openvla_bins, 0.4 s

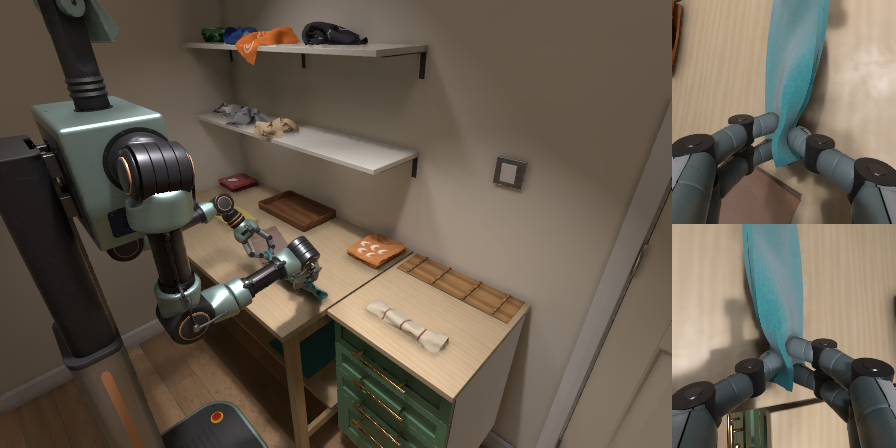R -93 178 1183, -2 43 90, 64 -69 34, 3, tips 0 -10 143, 12 9 145, -12 11 145. L -246 106 1328, 61 73 32, -64 69 -35, 6, tips 0 12 144, 12 -11 145, -12 -11 145. Base. Camera 816, -3 -88 -48

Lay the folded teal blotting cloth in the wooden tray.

135 103 123 131 127 128 0 128 128 128 128 128 128 128 128 128 136 103 123 128 130 125 0 128 128 128 128 128 128 128 128 128 128 128 128
